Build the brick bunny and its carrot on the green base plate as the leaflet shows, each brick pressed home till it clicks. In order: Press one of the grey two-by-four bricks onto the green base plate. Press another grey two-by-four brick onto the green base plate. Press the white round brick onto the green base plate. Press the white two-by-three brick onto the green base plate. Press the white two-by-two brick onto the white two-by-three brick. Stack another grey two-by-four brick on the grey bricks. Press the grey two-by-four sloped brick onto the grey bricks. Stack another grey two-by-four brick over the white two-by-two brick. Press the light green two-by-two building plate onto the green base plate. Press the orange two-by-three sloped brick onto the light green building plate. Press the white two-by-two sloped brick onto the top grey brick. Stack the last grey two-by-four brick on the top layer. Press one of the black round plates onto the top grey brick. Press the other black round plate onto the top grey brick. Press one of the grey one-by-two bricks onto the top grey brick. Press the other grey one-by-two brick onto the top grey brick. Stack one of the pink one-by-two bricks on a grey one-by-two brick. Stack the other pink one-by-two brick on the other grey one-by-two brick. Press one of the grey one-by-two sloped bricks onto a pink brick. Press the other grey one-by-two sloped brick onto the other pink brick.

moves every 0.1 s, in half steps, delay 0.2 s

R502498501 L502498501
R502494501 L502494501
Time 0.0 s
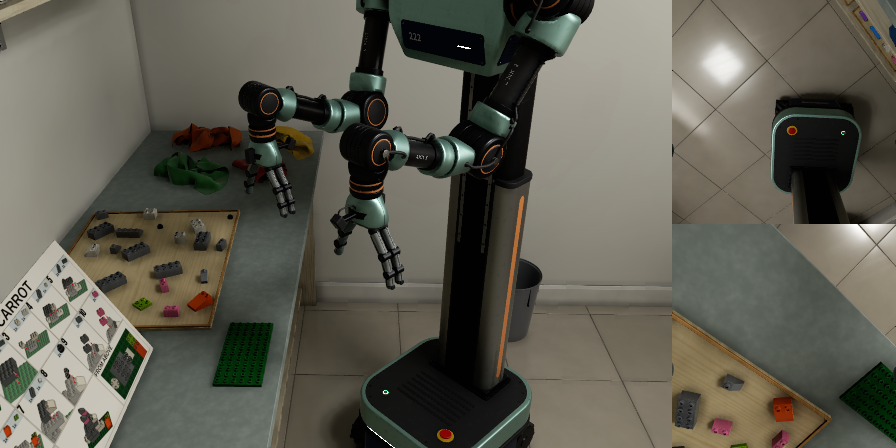C529 R456669582500600500567500425126t500425646i512574647m488574647e514634632 L509665507500600500433500574126t500575645i512426647m488426647e567629557

R502484501e498484499 L502484501e500484497
R502476501e498474499 L502476501e498474499
R502480501e498478499 L503480502e498478499
hold
L502496501
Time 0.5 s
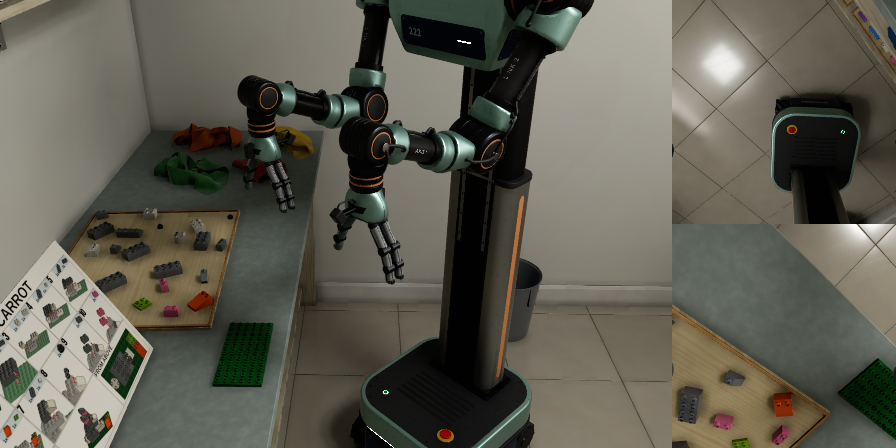C529 R456665582500600500567500425126t500425646i512574647m488574647e513631632 L509662507500600500433500574126t500575645i512426647m488426647e567626557

R502498501
hold
hold
B501499502
B504496510
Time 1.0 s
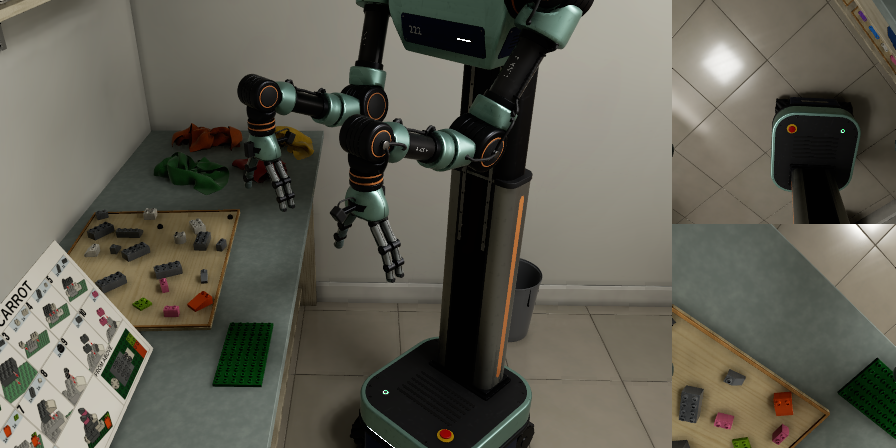C529 R456665582500600500567500425126t500425646i512574647m488574647e513631632 L509662507500600500433500574126t500575645i512426647m488426647e567626557

B510490522
B516485535
B521480547
B525476556
B529473566
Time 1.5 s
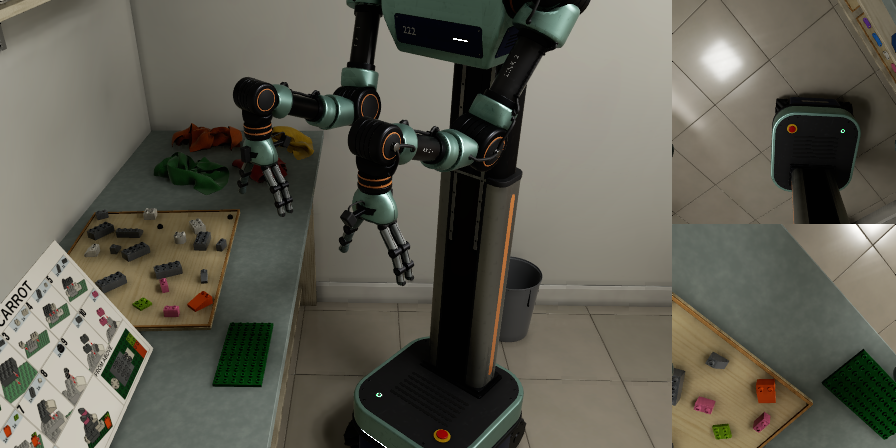C529 R453665570500600500574500433126t500425646i512574647m488574647e504630626 L514661501500600500426500567126t500575645i512426647m488426647e565625556

L500498503 B531472570
B533470573
B534470575
B532471572
B529473567
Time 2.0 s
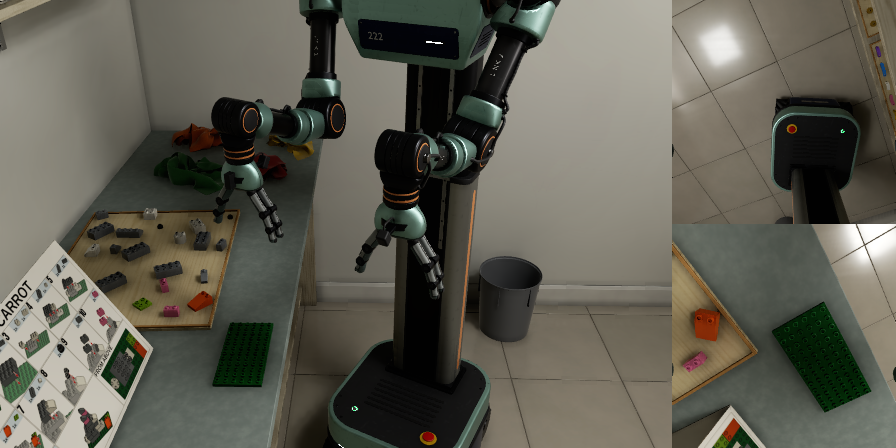C529 R449665541500600500588500453126t500425646i512574647m488574647e488630610 L524661488500600500412500547126t500575645i512426647m488426647e562626555

B527475561
B523479552
B519482543
B513487532
B507493518
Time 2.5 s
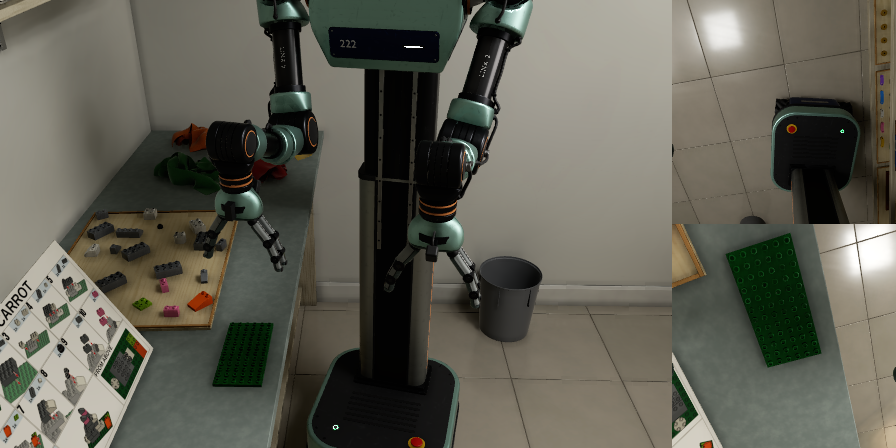C529 R452665510500600500597500476126t500425646i512574647m488574647e472631584 L539662478500600500403500524126t500575645i512426647m488426647e559626552

hold
hold
hold
hold
hold
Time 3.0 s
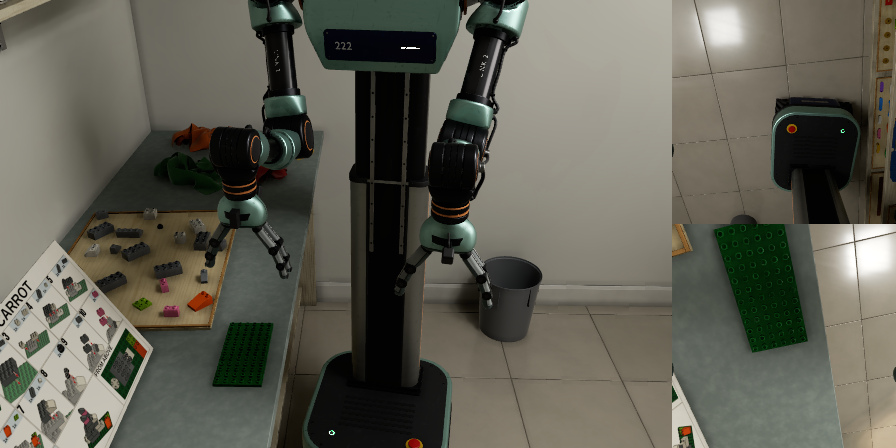C529 R454665507500600500598500479126t500425646i512574647m488574647e471631581 L541661477500600500402500521126t500575645i512426647m488426647e559626551

R488510508498502501500t500502500i500498500m500498500 L513514506503498497500
R479522520496504501500t500511500i500489500m500489500 L533530516504498492500
R467534534494508500500t500512500i500488500m500488500 L553548531506498487500
R458540544492510501500t500510499i500489499m500489499 L566560539508496485500
R451544550492512501500t500507499i500490499m500490499 L571568548508496485500
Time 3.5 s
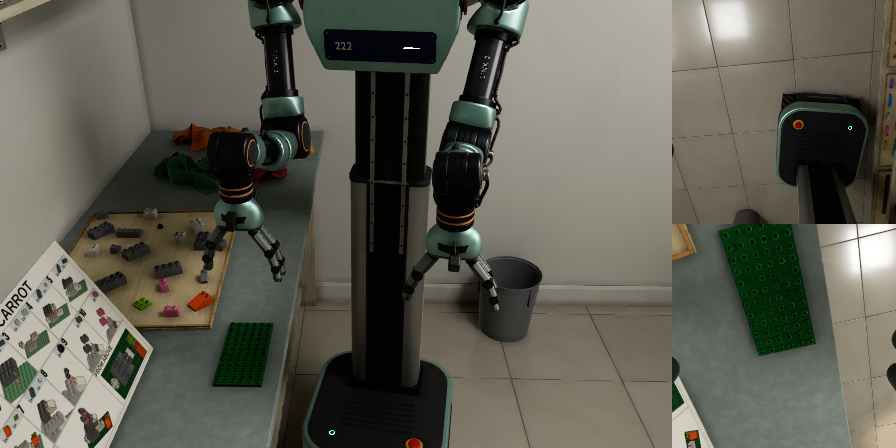C529 R450670510499600498597500475113t500434646i512564647m488564647e467633587 L548668480506600503402505520126t500575645i512426647m488426647e562628554

R448546551492514501500t500506500i500489500m500489500 L570568552508498485500
R444544553492514501500t500506500i500488500m500488500 L570570559508500487500
R448540553492514501500t500506500i500487500m500487500 L563568563509500489500
R449536555491516499500t500507500i500488500m500488500 L559566569507500489500
R448534559491516497500t500508500i500488500m500488500 L559566575508502491500
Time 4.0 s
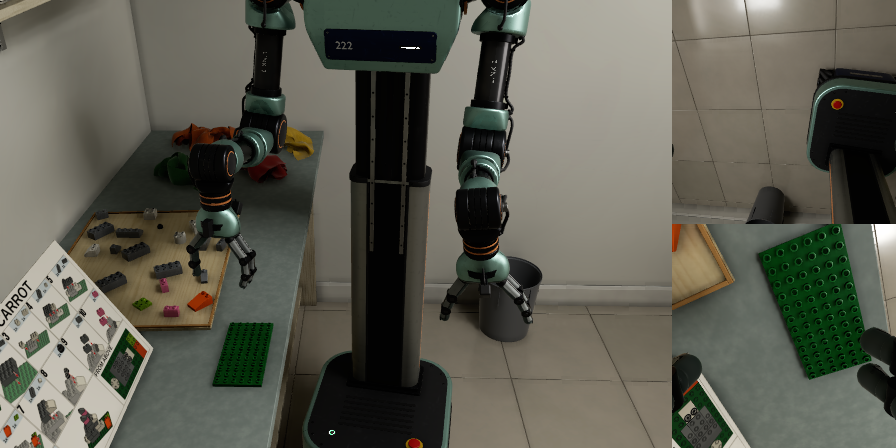C529 R435682524498599490593498463086t500444646i512548647m488548647e451635607 L567687494518598511403516519126t500575645i512426647m488426647e574634566

R451530561492518496500t500509500i500488500m500488500 L552560580506502494500
R448532566496520495500t500509500i500495500m500495500 L548562587505502496500
R450528565497522492500t500509500i500495500m500495500 L540558588504504499500
R453526566499524492500t500509500i500497500m500497500 L537556593504504501500
R453524568502524493500t500503500i500499500m500499500 L532552597503504503500
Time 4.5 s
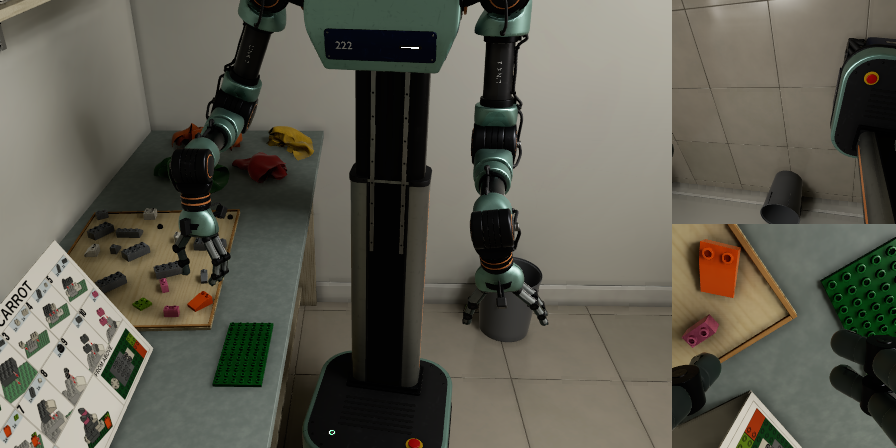C529 R422691541500599485585492447061t500457646i512535647m488535647e431627629 L582705517524596516405520522126t500575645i512426647m488426647e584636584

R453522568502526493500t500507499i500493499m500493499 L527546599502504506500
R455518568504526494500t500503500i500498500m500498500 L520542603501504508500
R453518568507526496500t500505500i500499500m500499500 L517540608499502509500
R453516566507528496500t500504500i500498500m500498500 L513534609497502511500
R451514567507528496500t500512498i500492499m500492499 L510528611494500515500
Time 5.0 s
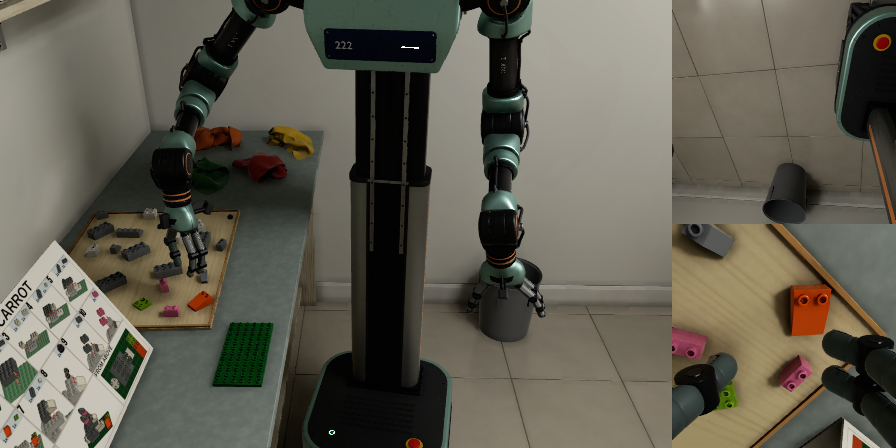C529 R409697560503599488568490428049t500464645i512530646m488530646e415611641 L589718545519597517404515526126t500575645i512426647m488426647e593632606

R451512567508526497500t500502500i500501500m500501500 L508522613492498515500
R451508567508526499500 L510518613489498516500
R455506559509524501500 L518512604484496516500
R462504551509520501500 L524508585482494515500
R475502534506514500500 L525506555485496511500
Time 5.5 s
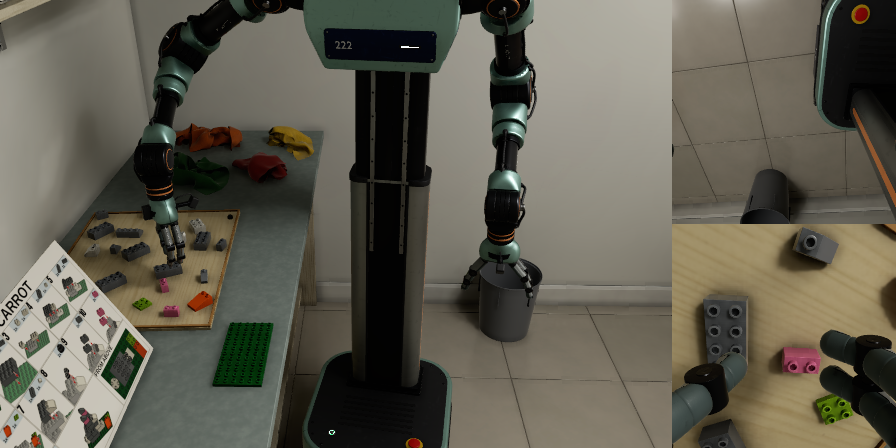C529 R395701578502600495548494412045t500469645i512530646m488530646e404596645 L592724574506599508403503524126t500575645i512426647m488426647e604618630

R485500520503508501500 L522504528489498506500
R494500506501504502500 L514502510
hold
hold
hold
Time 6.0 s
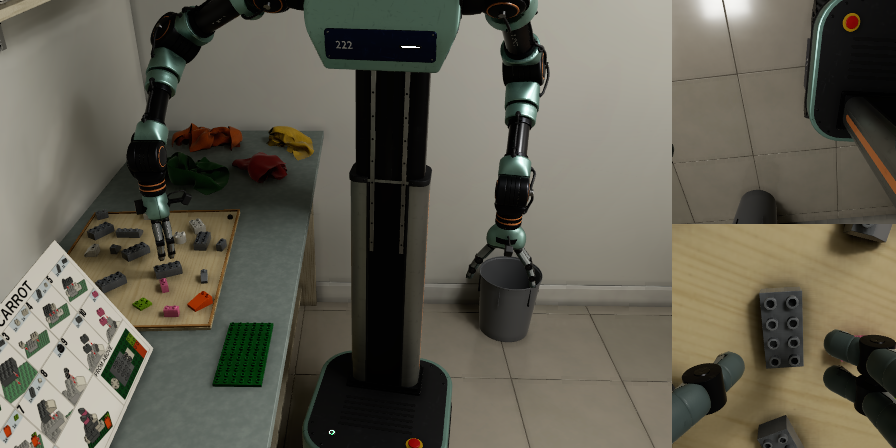C529 R391701584501600497541497409046t500468645i512531646m488531646e402592645 L596725582500600500402500522126t500575645i512426647m488426647e610610636

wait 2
R503498501
R503496501
hold
R502498499
hold
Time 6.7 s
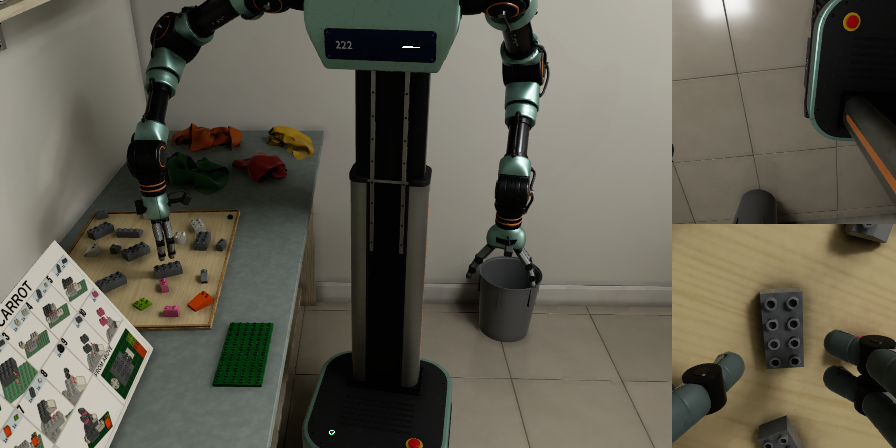C529 R391701584501600497541497409046t500468645i512531646m488531646e401591645 L596725582500600500402500522126t500575645i512426647m488426647e610610636

hold
R504514499
R505532496502500499500
R505540496
R504540499
R503536501
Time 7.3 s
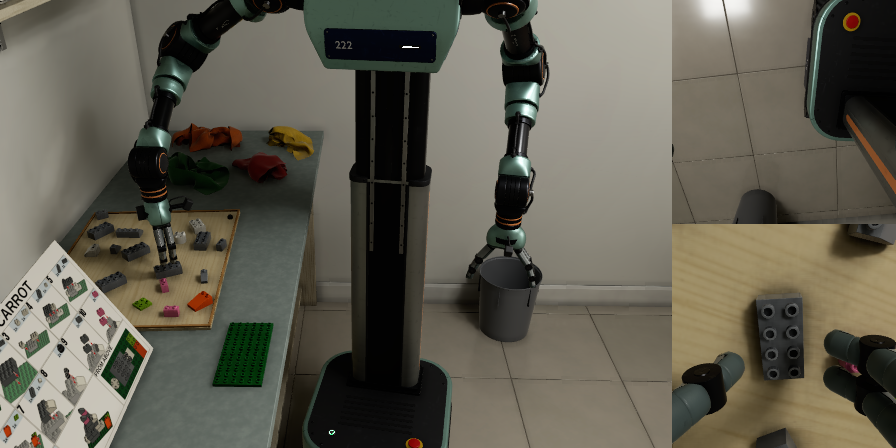C529 R392707583502600498541497409046t500468645i512531646m488531646e407600645 L596725582500600500402500521126t500575645i512426647m488426647e610610636

R502530499
R502516499
hold
hold
hold
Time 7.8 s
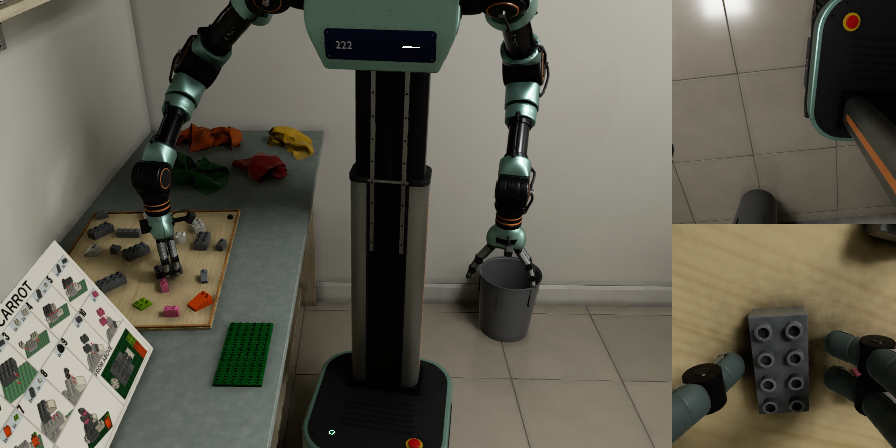C529 R392714584502600498541497409046t500468645i512531646m488531646e413607644 L596725582500600500402500522126t500575645i512426647m488426647e610610636

hold
R499498498
R497498499
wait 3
Rt500505500i500495500m500495500
hold
Rt500505500
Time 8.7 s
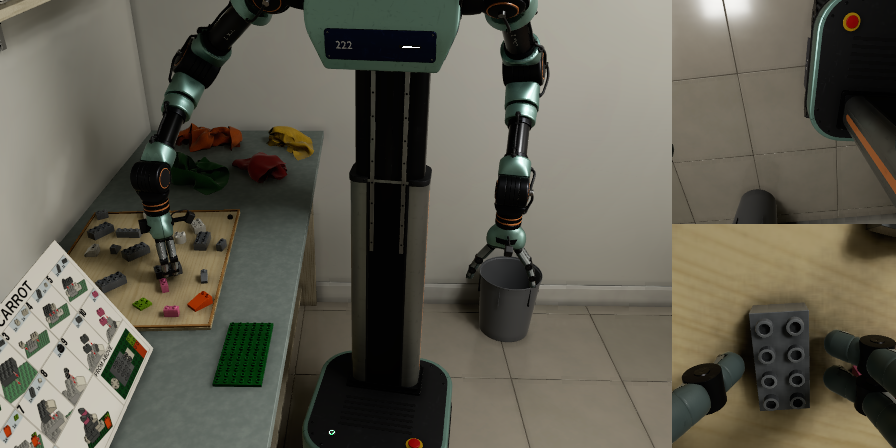C529 R392714583502600498541497409045t500469645i512530646m488530646e413607644 L596725582500600500402500522126t500575645i512426647m488426647e610610636

Rt500505500i500496500m500496500
Rt500505500i500496500m500496500
Rt500505500i500496500m500496500
Rt500505500i500496500m500496500
Rt500499500i500496500m500499500
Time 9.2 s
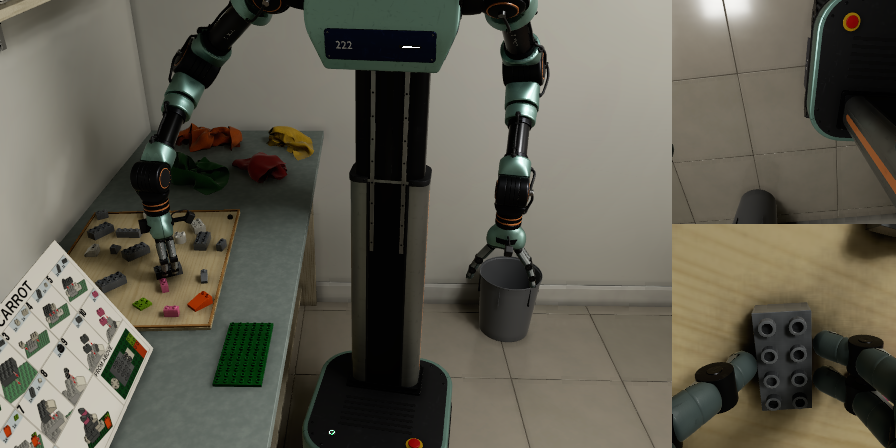C529 R392714583502600498541497409030t500477645i512524646m488524646e413607644 L596725582500600500402500522126t500575645i512426647m488426647e610610636

Rt500509497i500494498m500494498
Rt500519492i500487495m500486495
Rt500527488i500481493m500480493
hold
R501484497i500481493
R503460495
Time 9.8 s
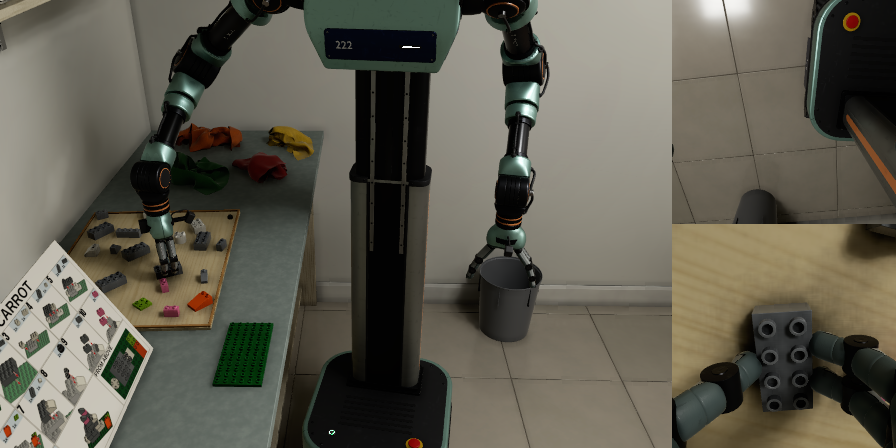C529 R392714583502600498541497409026t500479645i512522646m488522646e413607644 L596725582500600500402500521126t500575645i512426647m488426647e610610636

R518454477501490502500
R540466444500476500500
R552480423500470500500
R558486413500466500500
R558488413500466500500
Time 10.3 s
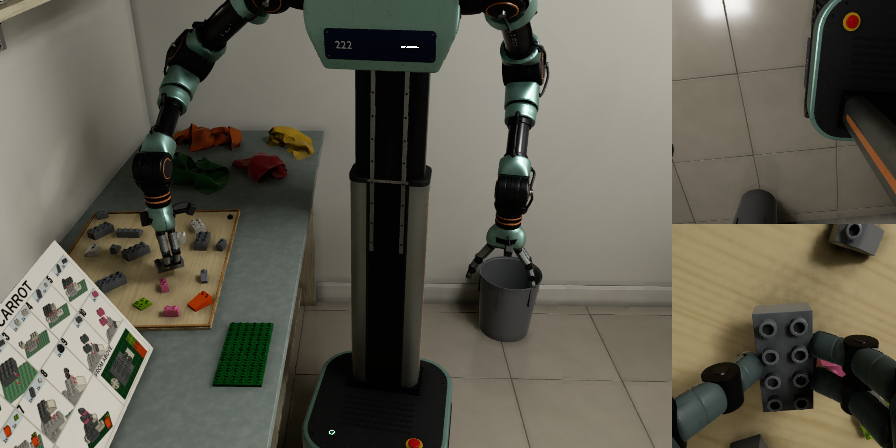C529 R397705575502600498551497414026t500479645i512522646m488522646e413608642 L596725583500600500402500522126t500575645i512426647m488426647e610610636

R557488413500466500500
R558488415500466500500
R556488416500466500500
R556490416501466502500
R557490413501466502500
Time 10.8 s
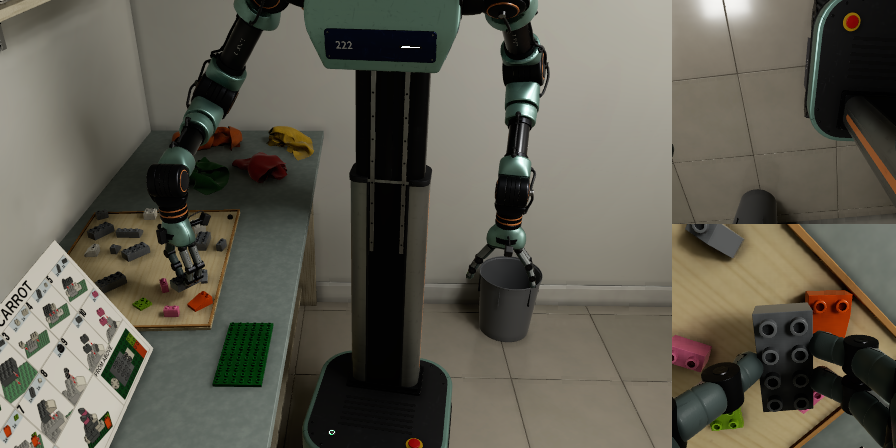C529 R413702551502600498576497435026t500479645i512522646m488522646e429626625 L596725582500600500402500522126t500575645i512426647m488426647e610610636

R557488413500466500500
R558488415500466500500
R557488418500468500500
R556488416500468500500
R554488416498466501500
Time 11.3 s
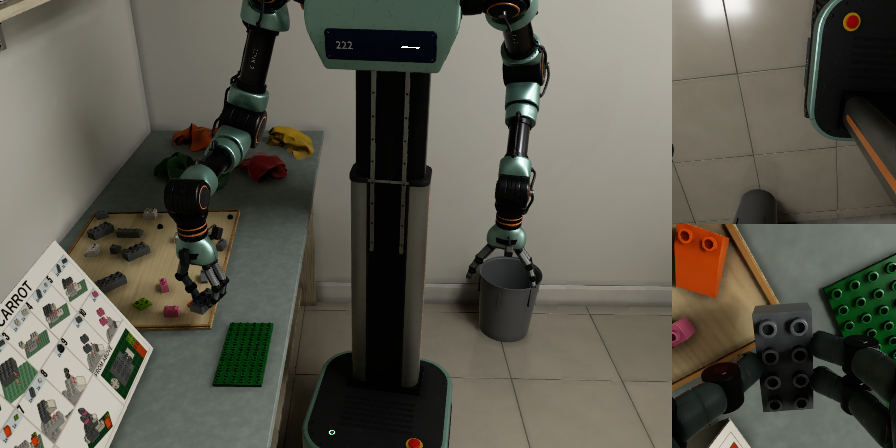C529 R428699527502600500593498463026t500479645i512522646m488522646e447634602 L596725582500600500402500522126t500575645i512426647m488426647e610610636

R555488418498466501500
R550490428499470498500
R537492446500478500500
R521494468498488501500
R509496489
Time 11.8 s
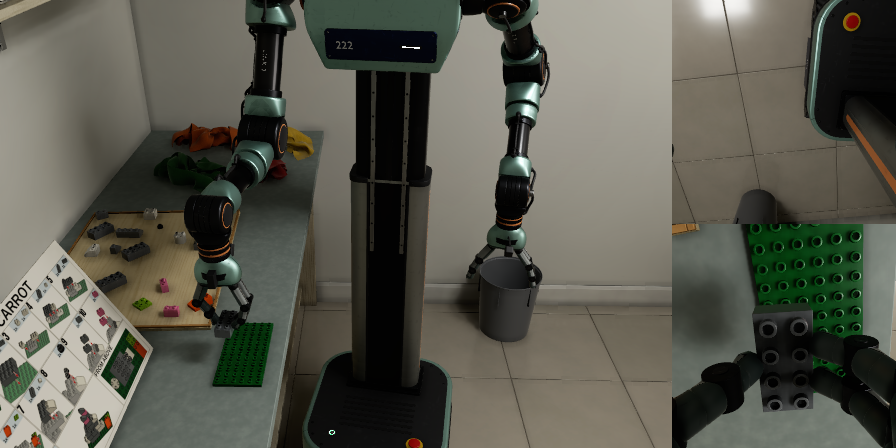C529 R442697505503600500600497493026t500479645i512522646m488522646e458631581 L596725582500600500402500522126t500575645i512426647m488426647e610610636

hold
R499498503500500500500
R499498503
hold
hold
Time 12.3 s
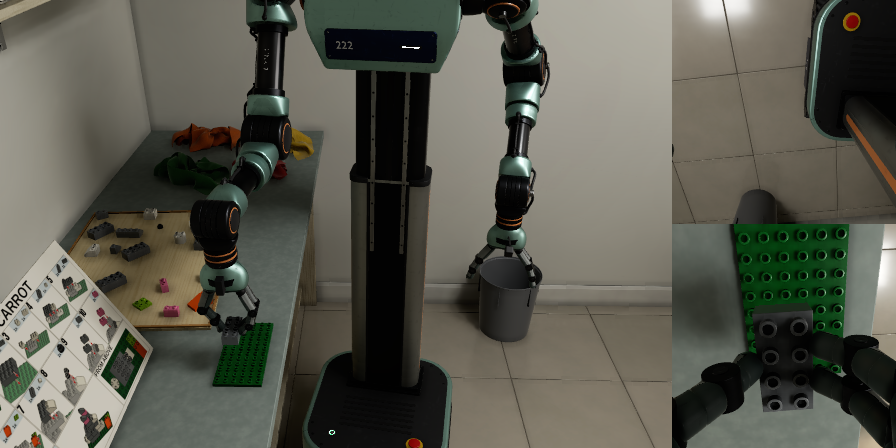C529 R444697502502600500600498496026t500479645i512522646m488522646e459630579 L596725582500600500402500521126t500575645i512426647m488426647e610610636

hold
R497498503
hold
R499500503
R501500502
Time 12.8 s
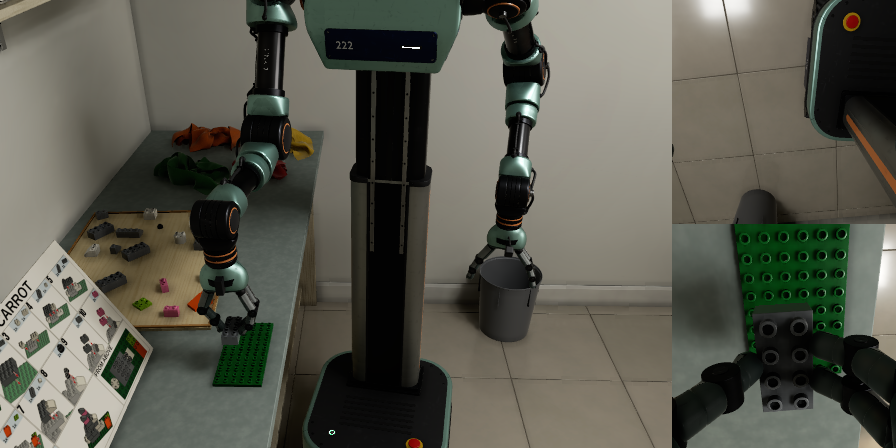C529 R443696502502600500600498496026t500479645i512522646m488522646e458630580 L596725582500600500402500521126t500575645i512426647m488426647e610610636

hold
R501502502
R498522501499500498500
R496542501
R496546501501500497500
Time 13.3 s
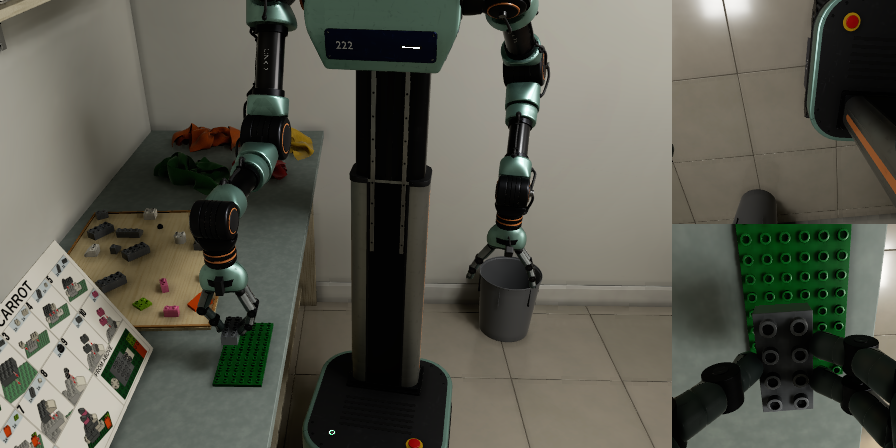C529 R443698502503600500600497496026t500479645i512522646m488522646e458630579 L596725582500600500402500522126t500575645i512426647m488426647e610610636

R500540500
R500522500
hold
hold
hold
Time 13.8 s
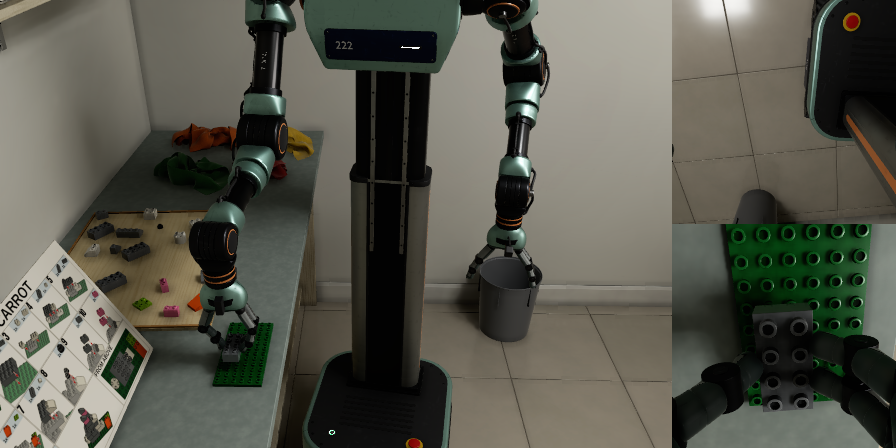C529 R443708502504600501600496496026t500479645i512522646m488522646e457629577 L596725582500600500402500522126t500575645i512426647m488426647e610610636

R501508502498502501500
R500520500
R500520500
R498514501
R499514503
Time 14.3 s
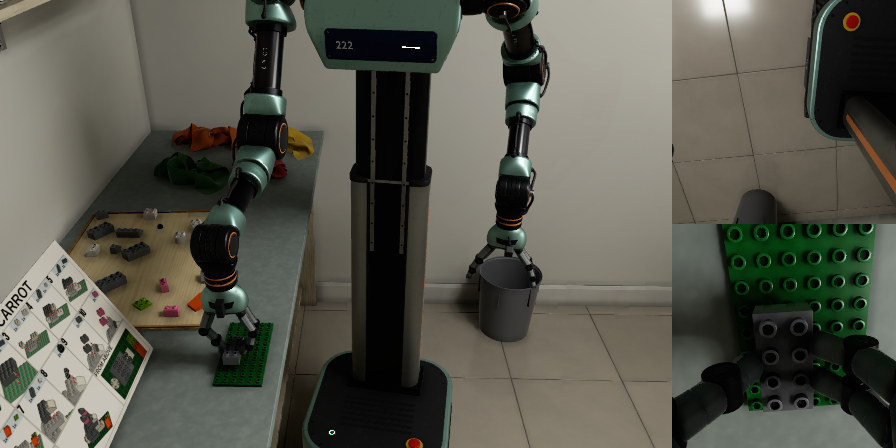C529 R443710502504600500600496495026t500479645i512522646m488522646e457628576 L596725582500600500402500522126t500575645i512426647m488426647e610610636

R501512502
R501506502
hold
hold
hold
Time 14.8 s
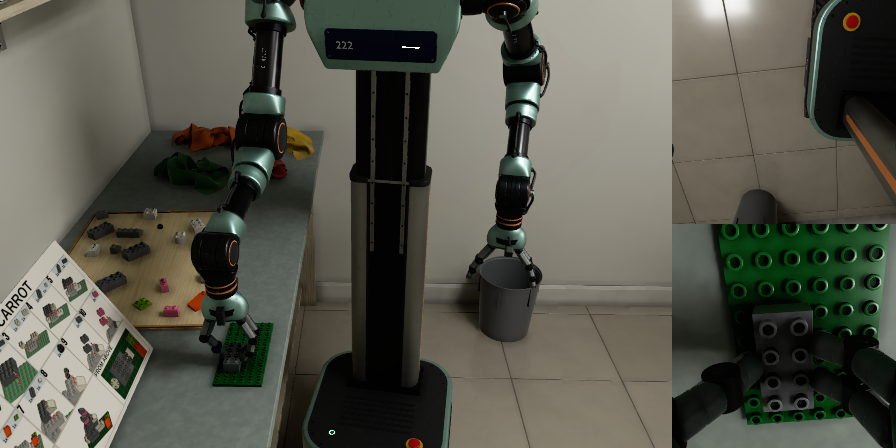C529 R443713502504600500600496495026t500479644i512522646m488522646e457628575 L596725582500600500402500522126t500575645i512426647m488426647e610610636

R501500502
R499498503
hold
R501502502
R501512502
R501522504
R502530506
R500534506
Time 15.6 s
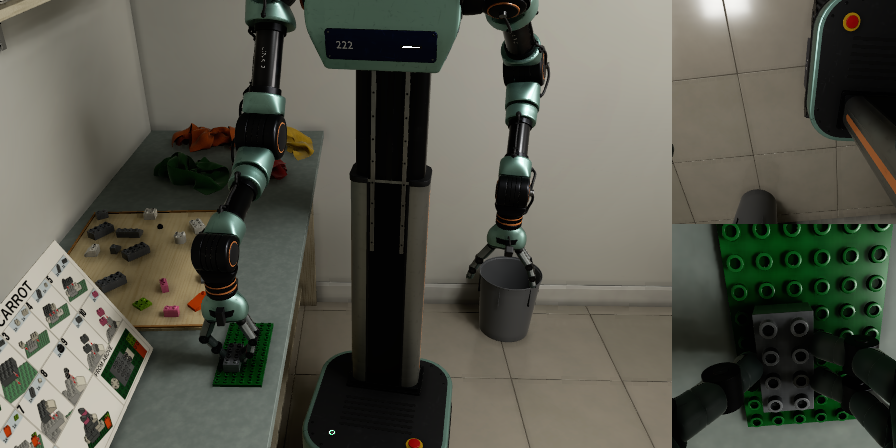C529 R443714502504600500600496495025t500480644i512522646m488522646e456628575 L596725582500600500402500522126t500575645i512426647m488426647e610610636

R500532506
R502530506
R502520506
R502510506
R501504504
